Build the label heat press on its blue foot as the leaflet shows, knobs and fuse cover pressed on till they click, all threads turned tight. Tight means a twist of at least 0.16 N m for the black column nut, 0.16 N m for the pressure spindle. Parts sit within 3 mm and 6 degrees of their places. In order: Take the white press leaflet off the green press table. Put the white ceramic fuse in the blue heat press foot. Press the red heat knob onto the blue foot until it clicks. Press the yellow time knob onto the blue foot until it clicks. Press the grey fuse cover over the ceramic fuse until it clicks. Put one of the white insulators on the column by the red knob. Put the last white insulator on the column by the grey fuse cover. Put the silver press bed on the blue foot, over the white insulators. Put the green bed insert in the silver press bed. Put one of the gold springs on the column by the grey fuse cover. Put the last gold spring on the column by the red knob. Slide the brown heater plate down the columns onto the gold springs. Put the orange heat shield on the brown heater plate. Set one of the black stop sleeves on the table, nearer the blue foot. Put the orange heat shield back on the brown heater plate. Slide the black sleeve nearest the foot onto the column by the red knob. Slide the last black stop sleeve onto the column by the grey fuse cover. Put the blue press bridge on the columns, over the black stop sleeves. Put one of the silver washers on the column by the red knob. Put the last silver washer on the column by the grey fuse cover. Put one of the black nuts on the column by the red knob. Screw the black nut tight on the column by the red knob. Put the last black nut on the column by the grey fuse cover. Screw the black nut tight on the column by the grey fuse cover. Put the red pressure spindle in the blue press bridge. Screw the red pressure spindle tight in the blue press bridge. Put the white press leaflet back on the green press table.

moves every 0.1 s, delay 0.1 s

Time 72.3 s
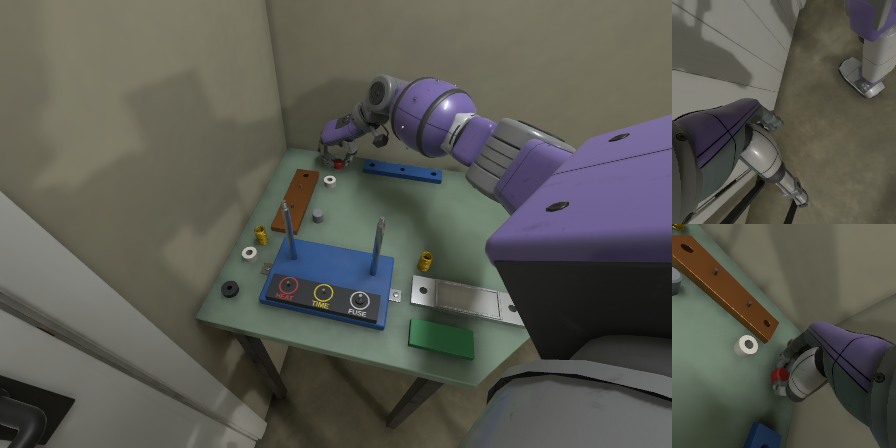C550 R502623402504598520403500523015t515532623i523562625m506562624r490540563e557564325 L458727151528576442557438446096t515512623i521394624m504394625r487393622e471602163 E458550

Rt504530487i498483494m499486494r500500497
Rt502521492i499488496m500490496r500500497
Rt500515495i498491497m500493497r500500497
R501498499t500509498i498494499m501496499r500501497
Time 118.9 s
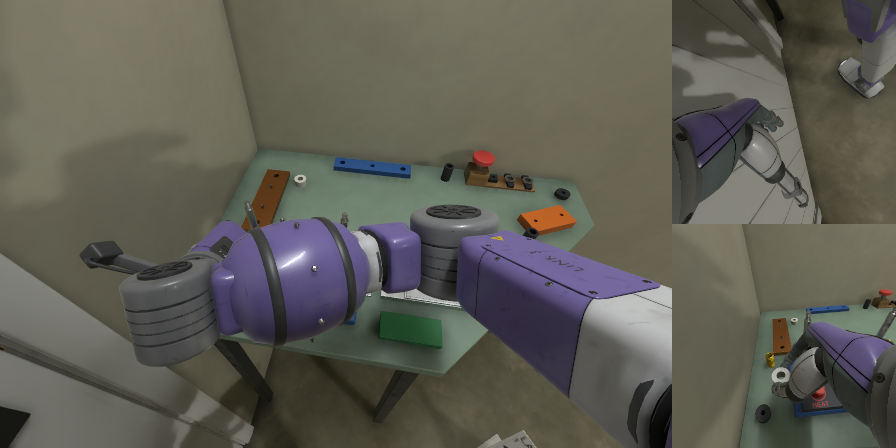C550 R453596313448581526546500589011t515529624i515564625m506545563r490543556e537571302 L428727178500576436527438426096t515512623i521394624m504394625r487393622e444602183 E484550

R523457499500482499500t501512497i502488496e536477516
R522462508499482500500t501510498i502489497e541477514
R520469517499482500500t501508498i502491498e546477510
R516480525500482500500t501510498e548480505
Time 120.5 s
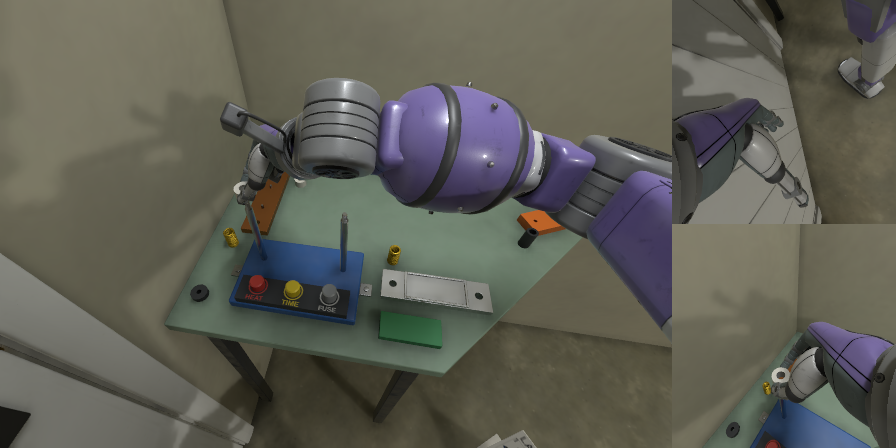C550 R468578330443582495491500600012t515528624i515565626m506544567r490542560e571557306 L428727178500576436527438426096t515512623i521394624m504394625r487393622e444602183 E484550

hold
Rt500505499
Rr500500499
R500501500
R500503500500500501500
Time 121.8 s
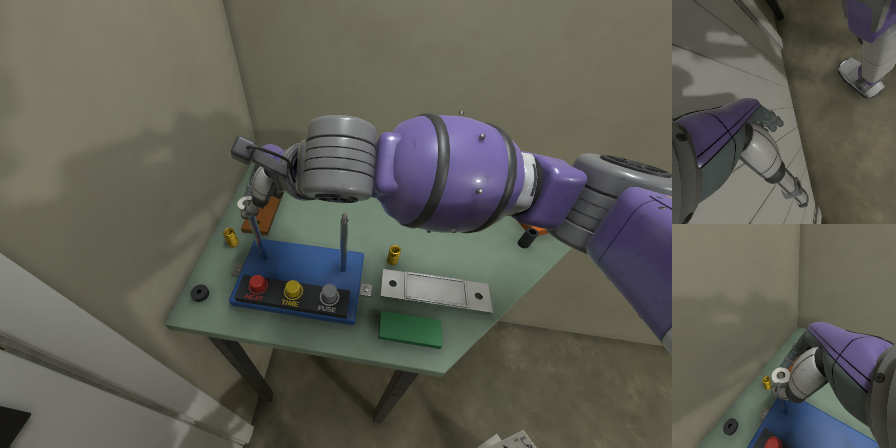C550 R467587330442581495491500600012t515528624i515565626m506544567r490542559e572561304 L428727178500576436527438426096t515512623i521394624m504394625r487393622e444602183 E484550

R500539500
R500546500
R500546500e501519489
R500546500e500517489
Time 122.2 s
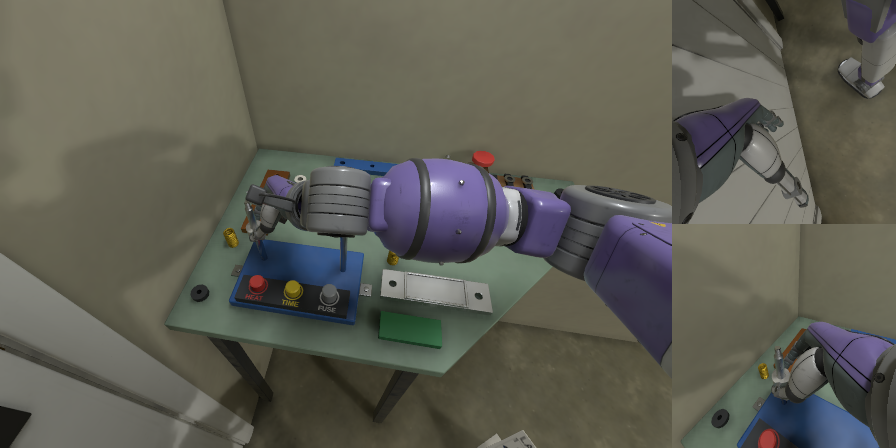C550 R467604330442581495491500600012t515528624i515565626m506544567r490542559e573569299 L428727178500576436527438426096t515512623i521394624m504394625r487393622e444602183 E484550

R500544499e499517489
R500532499
R500518500
R500506500
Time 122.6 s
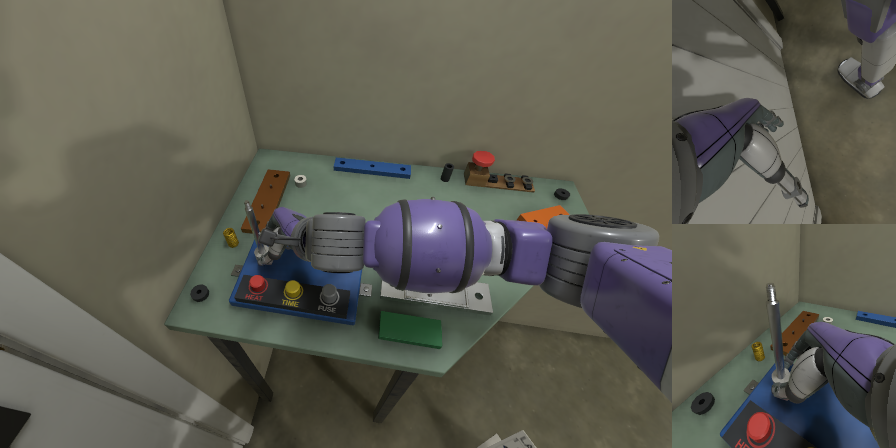C550 R467618330442581495491500600012t515528624i515565626m506544567r490542559e572574296 L428727178500576436527438426096t515512623i521394624m504394625r487393622e444602183 E484550

R500502500
hold
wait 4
R501499501
hold
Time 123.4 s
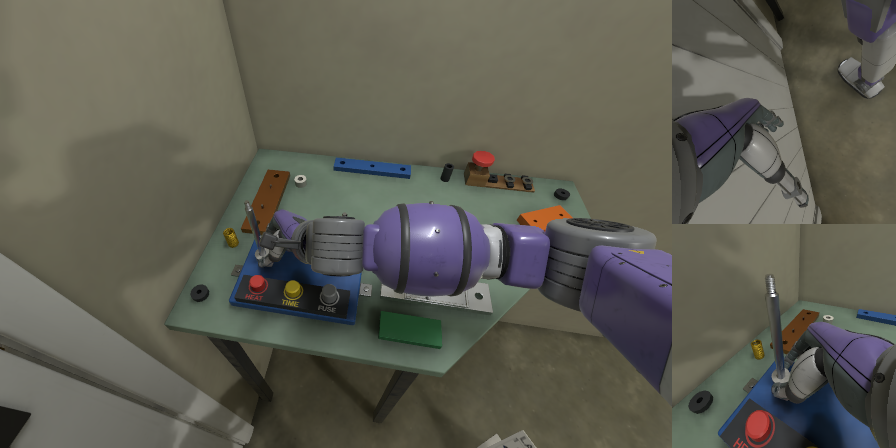C550 R467619330442581495491500600012t515528624i515565626m506544567r490542559e572575296 L428727178500576436527438426096t515512623i521394624m504394625r487393622e444602183 E484550

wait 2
Rt500502499i500497499
Rt501500500i500499500
Rt500499500i500501500
Rt500499500i500502500
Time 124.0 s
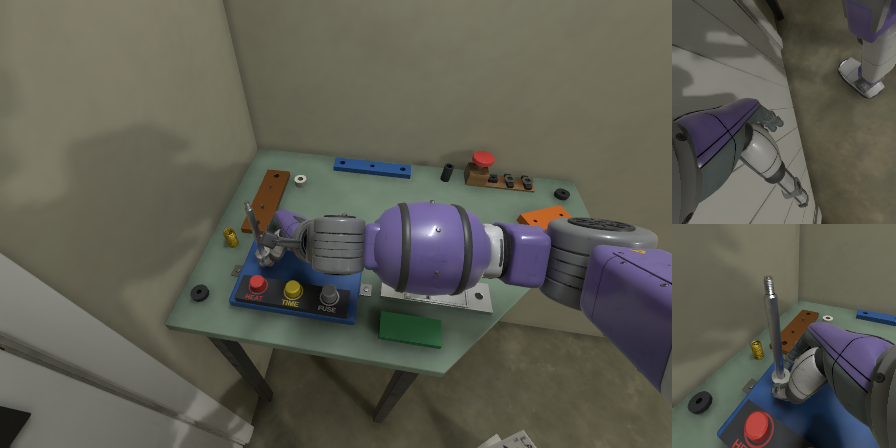C550 R467619330442581495491500600013t515527624i515565626m506544567r490542559e572575296 L428727178500576436527438426096t515512623i521394624m504394625r487393622e444602183 E484550

Rt500498500i500503500
Rt500497500i500503500
Rt500492500i500508500m500500502r500499503
Rt500492500i500508500r500499504
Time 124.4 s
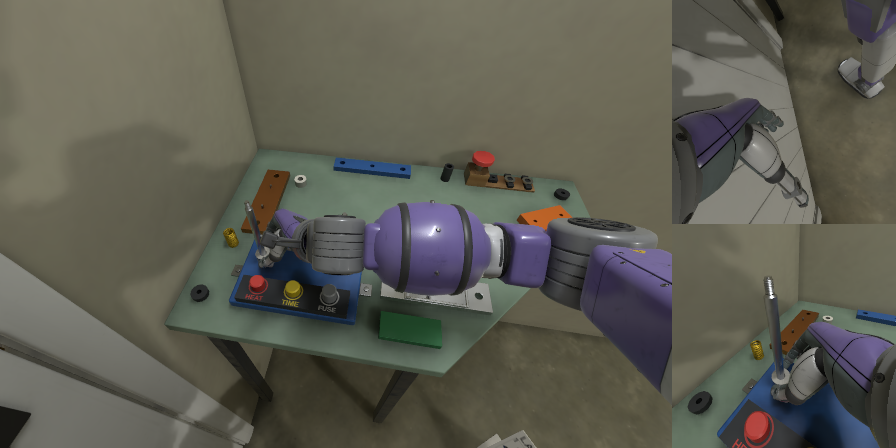C550 R467619330442581495491500600019t515523624i515570626m506544568r490541560e572575296 L428727178500576436527438426096t515512623i521394624m504394625r487393622e444602183 E484550

Rm500501503r500499505
Rm500500505
Rr500500503
Rm500499503
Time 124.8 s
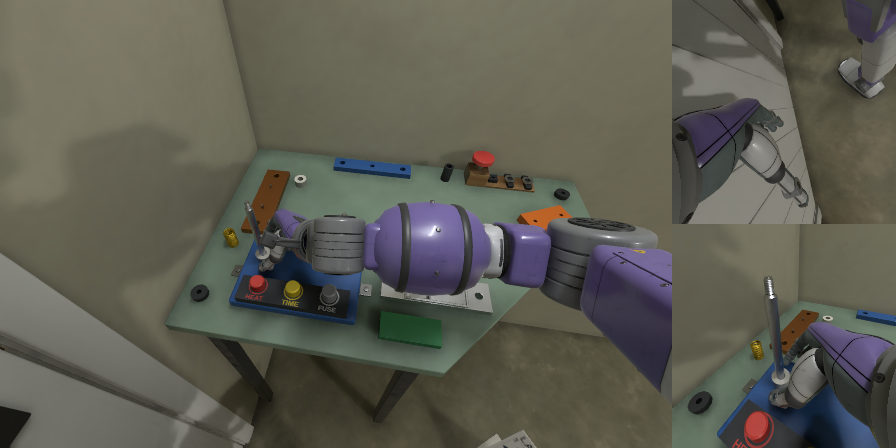C550 R467619330442581495491500600028t515517624i515576626m506544573r490540565e572575296 L428727178500576436527438426096t515512623i521394624m504394625r487393622e444602183 E484550

Rr500500501
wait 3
R500493500
R501481499
R504467500500500499500
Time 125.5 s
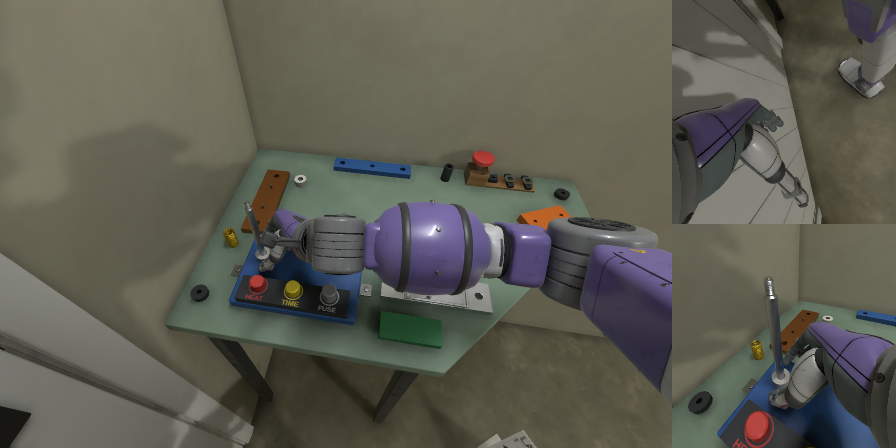C550 R467617330442581495491500600028t515517624i515576626m506544574r490540566e572575296 L428727178500576436527438426096t515512623i521394624m504394625r487393622e444602183 E484550

R508455502500500498500e507476513
R511452509500500497500e508470515
R514456520500500496500
R515465532500500496500
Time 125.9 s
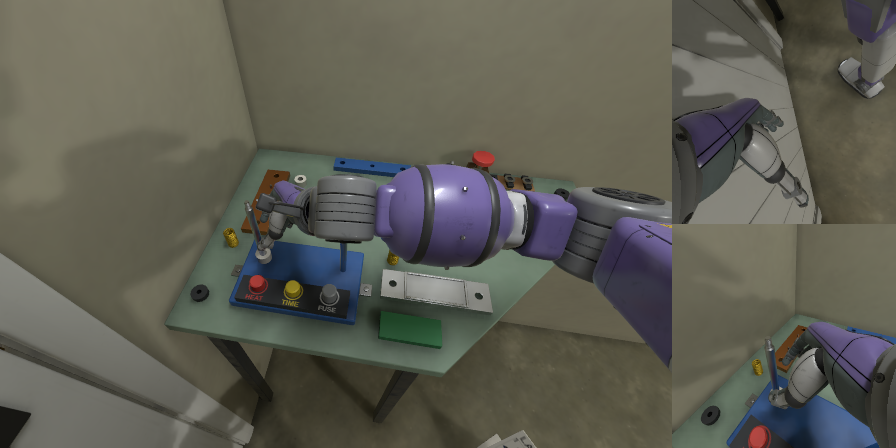C550 R470601332444583495491500600028t515517624i515576626m506544574r490540566e575566300 L428727178500576436527438426096t515512623i521394624m504394625r487393622e444602183 E484550

R515477543500499496500
R515491548500499497500
R514501550500500497500e498488506
R513511550501501497500e493492506
